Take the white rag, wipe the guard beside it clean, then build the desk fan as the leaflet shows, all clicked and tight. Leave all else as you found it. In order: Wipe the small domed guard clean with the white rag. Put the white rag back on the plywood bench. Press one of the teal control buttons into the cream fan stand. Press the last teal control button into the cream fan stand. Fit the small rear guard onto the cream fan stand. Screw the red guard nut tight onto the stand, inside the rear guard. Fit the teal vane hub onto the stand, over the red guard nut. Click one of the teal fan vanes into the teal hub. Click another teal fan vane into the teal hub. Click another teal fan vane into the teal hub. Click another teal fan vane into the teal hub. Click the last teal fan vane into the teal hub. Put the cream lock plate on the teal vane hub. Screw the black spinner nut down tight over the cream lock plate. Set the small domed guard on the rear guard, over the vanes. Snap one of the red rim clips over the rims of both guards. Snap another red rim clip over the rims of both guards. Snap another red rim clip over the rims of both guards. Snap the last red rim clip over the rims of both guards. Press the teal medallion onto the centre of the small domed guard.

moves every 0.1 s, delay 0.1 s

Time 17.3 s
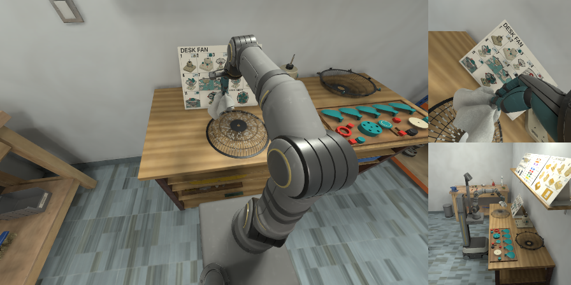C553 R512586380500600500486500599000t519542602i519553607m505535601e534546278 E491553

R506541498
R505543498
R505543498
R505543498
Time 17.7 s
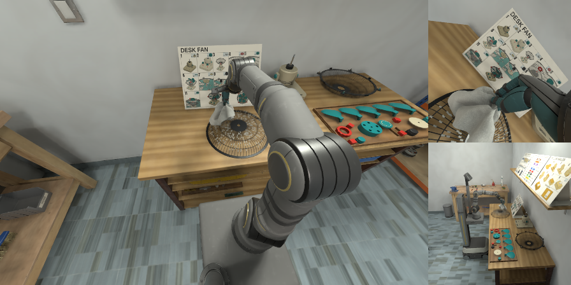C553 R514601379500600500486500599000t519542602i519553607m505535601e534546277 E491553

R504543498
R503542499
R502533499
R501522500
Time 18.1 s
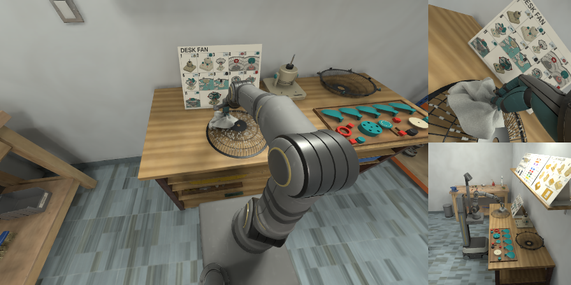C553 R515616379500600500486500599000t519542602i519553607m505535601e534546279 E491553

R500513500
R500507501
R500504500
hold
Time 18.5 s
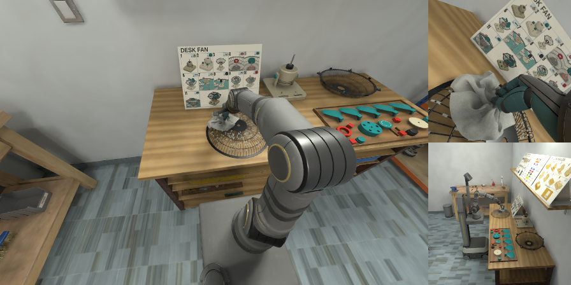C553 R515619379500600500486500599000t519542602i519553607m505535601e535546280 E491553

hold
R500502498
R497501485
R495501471
R499501460
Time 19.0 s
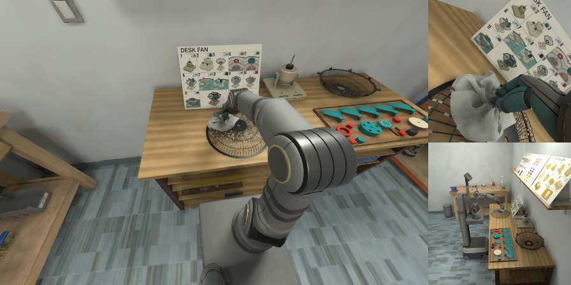C553 R514619376500600500486500599000t519542602i519553607m505535601e533546275 E491553

R506501458
R517501461
R525502466i496466482
R533501473
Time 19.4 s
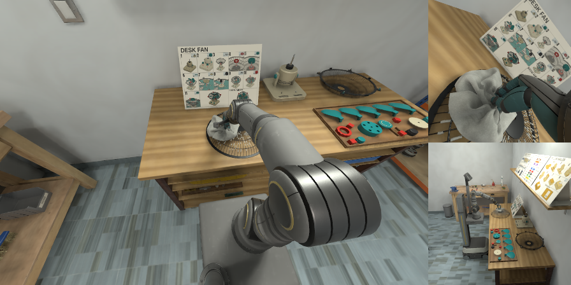C553 R517619362500600501486499599000t519542602i519553607m505535601e531546261 E491553

R538502481
R542501492
R543502502
R542502513
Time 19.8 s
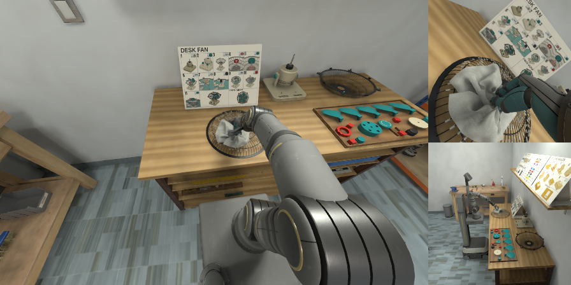C553 R531619356500600501486499599000t519542602i519553607m505535601e533547256 E491553

R538502522
R531502531
R523502537
R513502542
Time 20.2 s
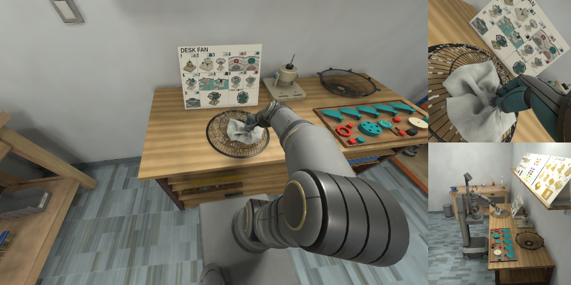C553 R543619363500600500486500599000t519542602i519553607m505535601e536546268 E491553

R504502543
R492501542
R482501539
R472501534
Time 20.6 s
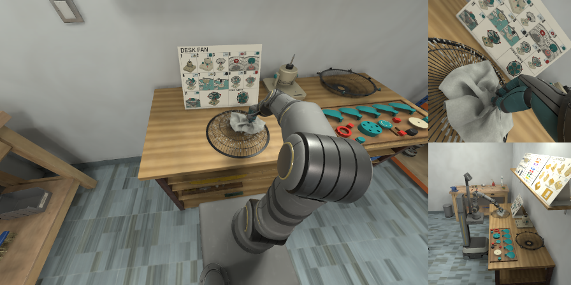C553 R544619378500600499486501599000t519542602i519553607m505535601e537547281 E491553

R466502527
R460501517
R457501507
R457501495
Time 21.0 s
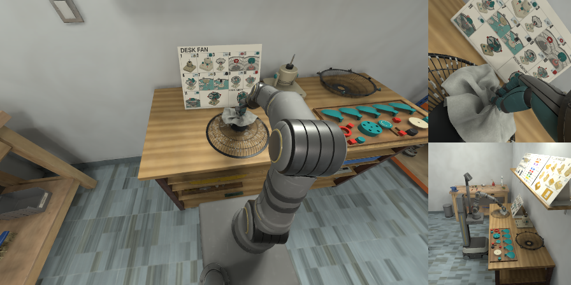C553 R532619387500600500486500599000t519542602i519553607m505535601e535548287 E491553

R459501486
R465501476
R471502468
R479502462
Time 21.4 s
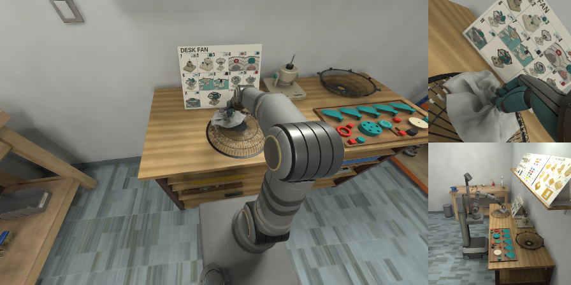C553 R518619381500600500486500599000t519542602i519553607m505535601e534547281 E491553

R485502459
R491502457
R496502456
R504502455
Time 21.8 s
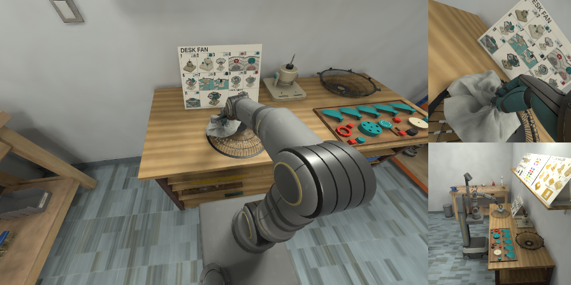C553 R512619367500600501486499599000t519542602i519553607m505535601e536546267 E491553

R512502457
R524502463
R535501472
R543501481
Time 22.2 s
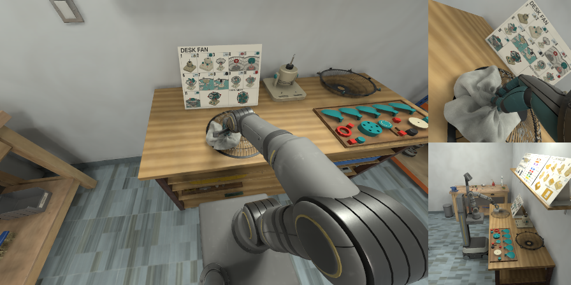C553 R518620352500600501486499599000t519542602i519553607m505535601e540548252 E491553

R546502490
R547502499
R546502508
R544502517
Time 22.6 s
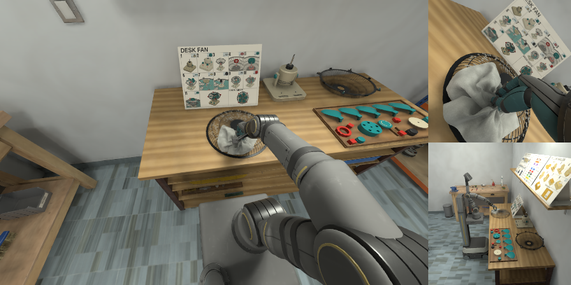C553 R534620349499600501486499599000t519542602i519553607m505535601e544550249 E491553

R542502524
R537502532
R531502538
R522502543
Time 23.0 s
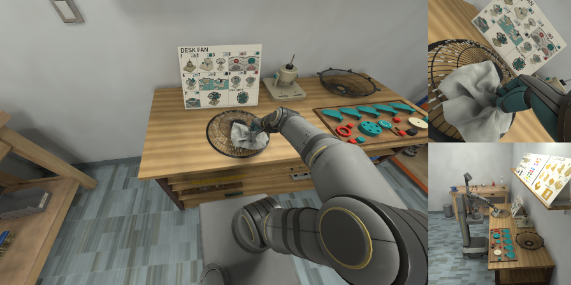C553 R548619357499600500486500599000t519542602i519553607m505535601e545547261 E491553

R515502545
R506501547
R498501548
R488501547
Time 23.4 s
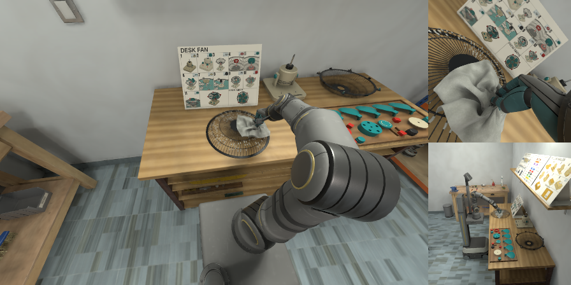C553 R552619373500600499486501599000t519542602i519553607m505535601e537546279 E491553

R480502544
R472502539
R465501533
R459501526
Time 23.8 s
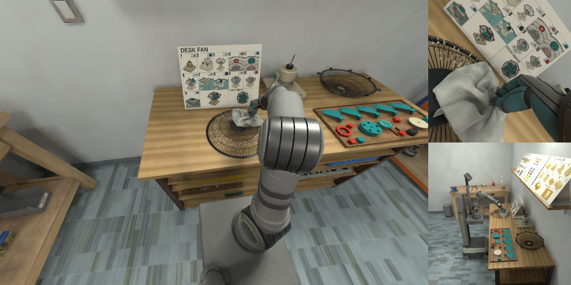C553 R545620388500600499486501599000t519542602i519553607m505535601e529550292 E491553

R456501518
R454501509
R452501501
R453501492
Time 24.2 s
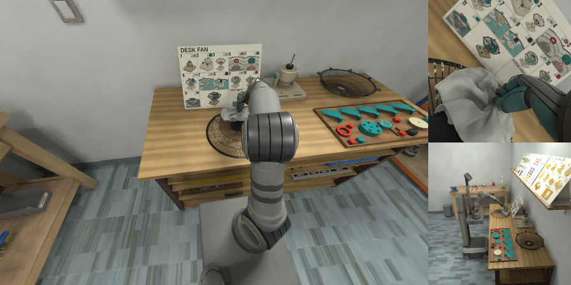C553 R530620394500600500486500599000t519542602i519553607m505535601e524551293 E491553

R455501484
R460501476
R465501469
R473501463
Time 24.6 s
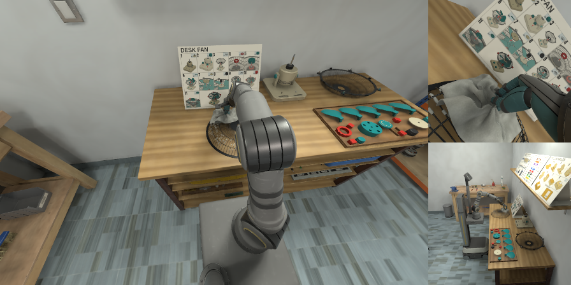C553 R514620387500600500486500599000t519542602i519553607m505535601e523549286 E491553

R479501458
R484502456
R487503457
R493502470
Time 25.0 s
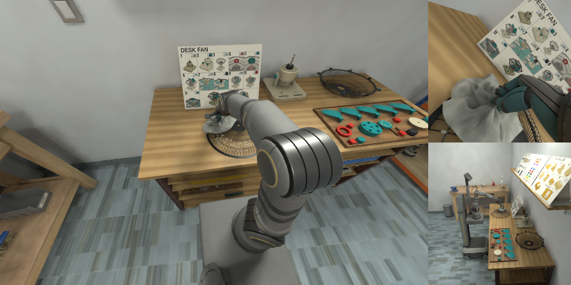C553 R506620373500600501486499599000t519542602i519553607m505535601e538546276 E491553

hold
hold
hold
hold
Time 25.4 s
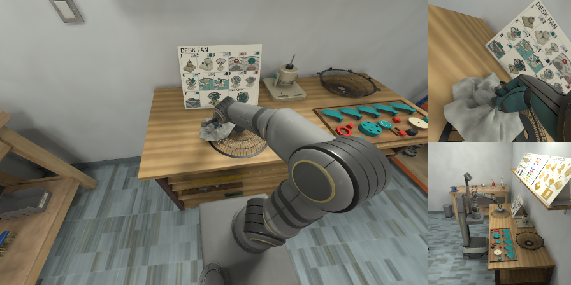C553 R504621367500600500486500599000t519542602i519553607m505535601e542546275 E491553

hold
R503501491
R505502475499500500500
R511503461
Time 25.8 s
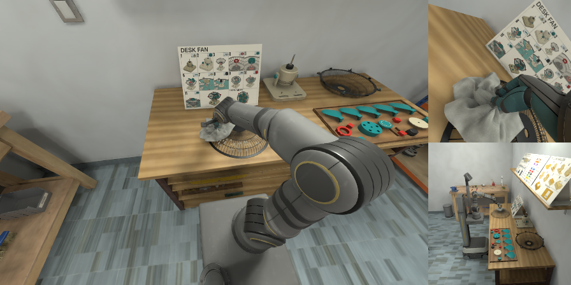C553 R505621364500600500486500599000t519542602i519553607m505535601e546546273 E491553

R517503456
R525502458
R533501464
R540501471
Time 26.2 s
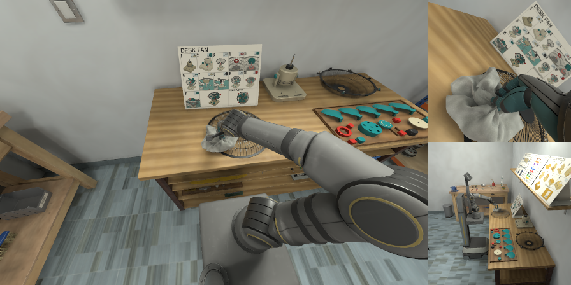C553 R512621349500600500486500599000t519542602i519553607m505535601e562552261 E491553

R545501479
R548501487
R550502494
R550502502
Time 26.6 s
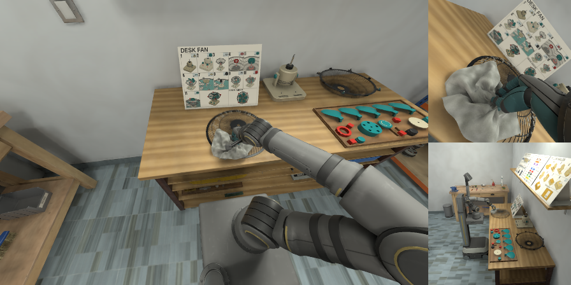C553 R528621343499600500486500599000t519542602i519553607m505535601e572561249 E491553

R550502509
R548502517
R546502524
R542502531
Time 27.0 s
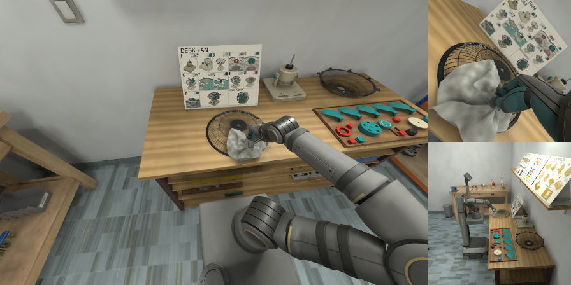C553 R545620347499600500486500599000t519542602i519553607m505535601e576565248 E491553

R537502537
R530502541
R523502545
R516501548
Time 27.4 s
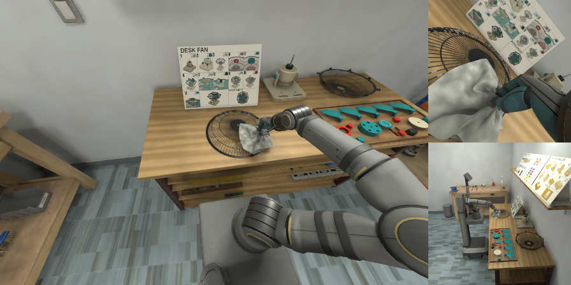C553 R556620361499600499486501599000t519542602i519553607m505535601e578562260 E491553

R509501550
R501501550
R494501550
R486501548
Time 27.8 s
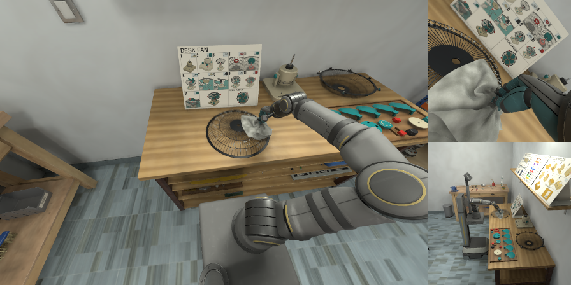C553 R557621378499600499486501599000t519542602i519553607m505535601e577561277 E491553

R479500545
R472500541
R466500536
R461500530
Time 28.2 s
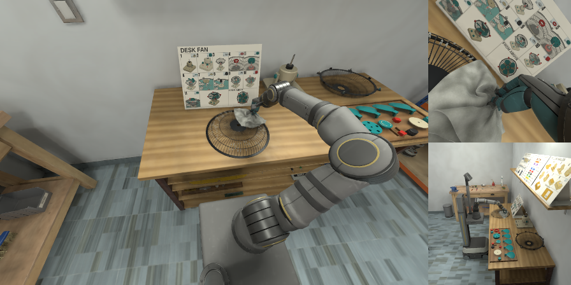C553 R548621393500600499486501599000t519542602i519553607m505535601e572562292 E491553

R457500524
R454500516
R452500509
R451500501
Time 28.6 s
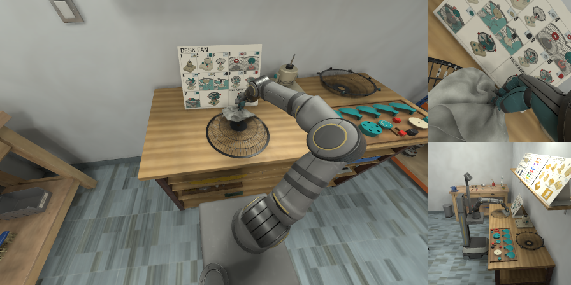C553 R532621399500600499486501599000t519542602i519553607m505535601e565562301 E491553

R452500494
R454500486t498523486i497470486m499499500
R457500479t497517491i497475490m499502501
R461500472t496511495i498479492m499504502
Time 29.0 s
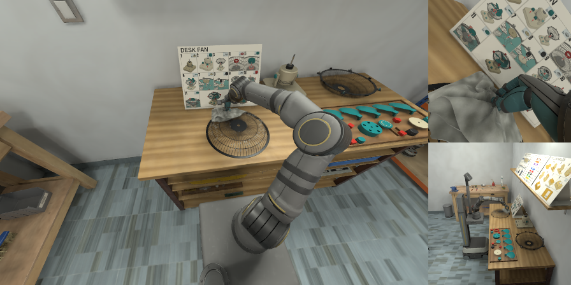C553 R517621396500600499486501599000t518542602i518553607m504534600e559560303 E491553

R465501466m500504502
R471500462
R477500458t497516492i495477491m500499500
R484500455t497514493i495478492m500499500
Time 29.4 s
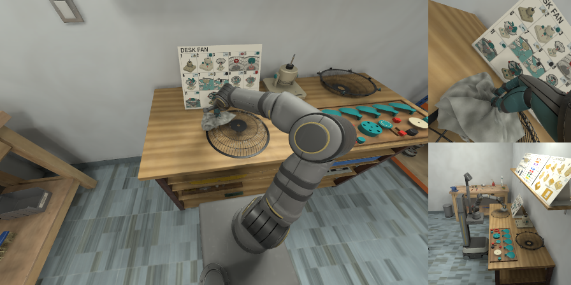C553 R503621382500600500486500599000t518541603i522551607m504537602e550552293 E491553

R492501452t497512494i494480492m500500501
R499502451t498516492i496477491m500499500
R507503452t500520489i501474489m500499499
R515500454t500523486i503472487m500498498
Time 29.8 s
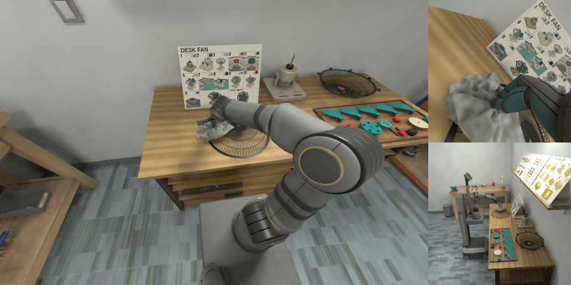C553 R502622365500600500486500599000t518540603i514552607m504535601e549548278 E491553

R522499456t500526483i501470485m500498498
R522499466t499529480i498468483m500497498
R514499481t499530479i498467482
R506499494
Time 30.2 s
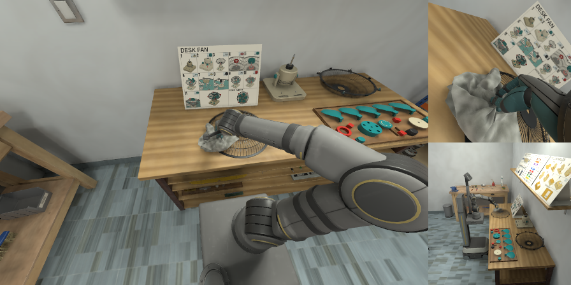C553 R508621352500600500486500599000t520541602i518551607m504533599e564552270 E491553

hold
Rt497525485i498471486m500502501
Rt496518491i498475490m500504503
R506500496t495512495i499480493m500506504
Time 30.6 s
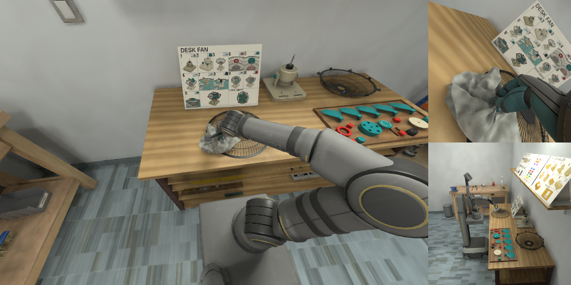C553 R508621351500600499486501599000t520541602i518552607m504534600e564552269 E491553

R515501487i499479492
R524502480t495514494m500502501
R530502478t495516492i495479491m500499499
R533502481500500500500t498521489i491481491m500497498
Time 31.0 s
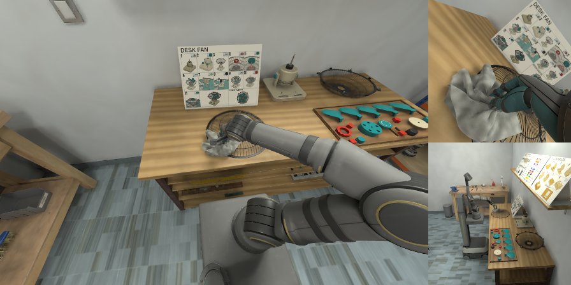C553 R515622345500600500486500599000t517539604i524547607m504538602e572557263 E491553

R535501485t500524487i492478490m500496498
R537502490t501527484i497472487m500495498
R538502496t502529481i496470485m501494497
R538502500t503533477i496468482m501493496
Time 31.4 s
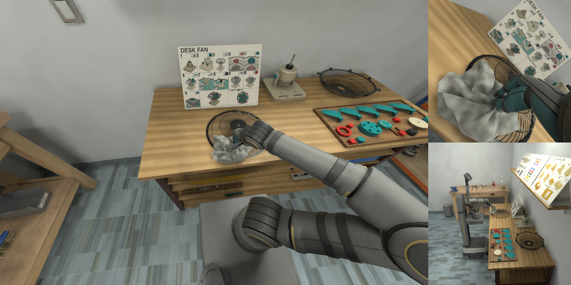C553 R528621341499600500486500599000t516540603i519549607m503536602e580567252 E491553

R538502505t503533477i496467482
R538502509
R537502514
R535502518
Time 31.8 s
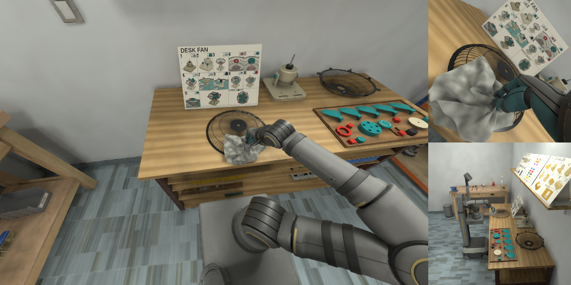C553 R541621343499600500486500599000t516540603i519549607m504536602e583572248 E491553

R533502522
R530502525
R528502529
R524502532
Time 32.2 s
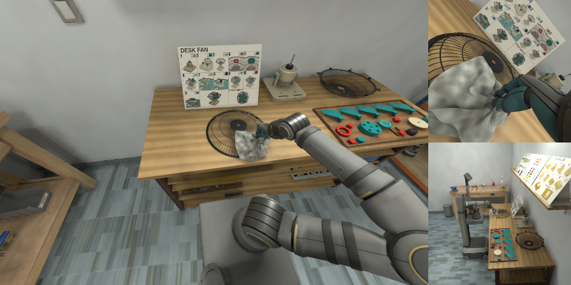C553 R551621350499600500486500599000t516540603i519549607m504536602e584572250 E491553

R521502535
R516502536
R513502538
R508502539
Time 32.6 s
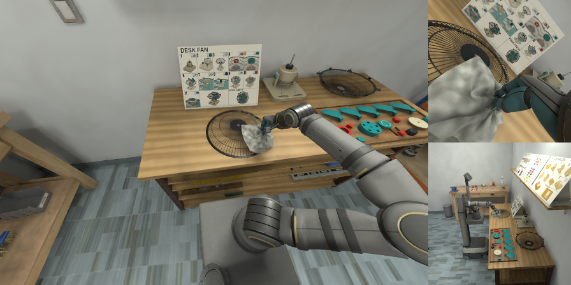C553 R559621363499600499486501599000t516540603i519549607m504537602e586570262 E491553

R504501540
R499502541
R495501540
R490501539
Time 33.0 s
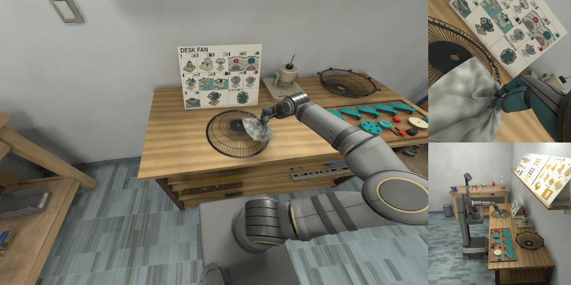C553 R560621377499600499486501599000t516540603i519549607m504537602e585569276 E491553

R486501538
R481501536
R478501534
R474501530
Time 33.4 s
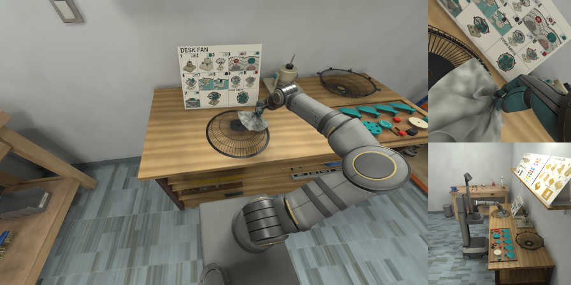C553 R554621389499600499486501599000t516540603i519549607m504537602e581569289 E491553

R471501527
R468501524
R466500521
R464500517
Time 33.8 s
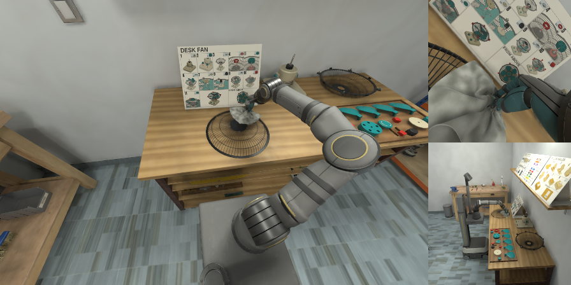C553 R543621398500600499486501599000t516540603i519549607m504536602e576569299 E491553

R462501512
R461501508
R460500503
R461500499
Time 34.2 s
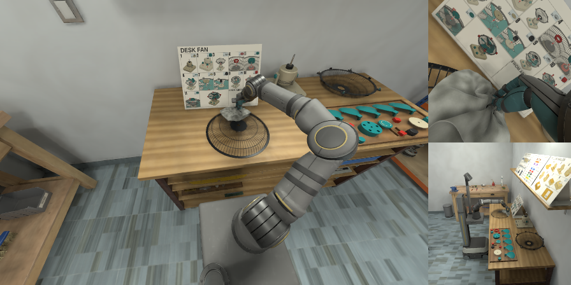C553 R530622401500600499486501599000t516540603i519549607m504536602e569568305 E491553

R461500495
R462500490
R463500486
R465500482
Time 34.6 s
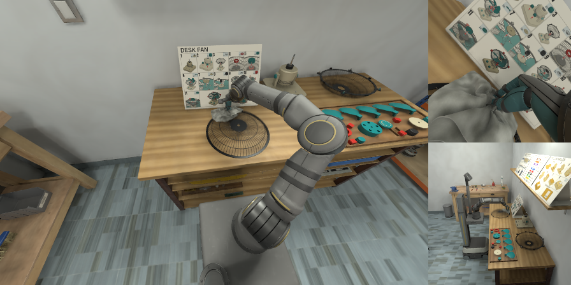C553 R517622398500600499486501599000t516540603i519549607m504536602e563565306 E491553

R468500478
R471500475t502531480i496469484
R475500472t500524486i496474488m500497498
R478501469t499518492i497479492m500499500
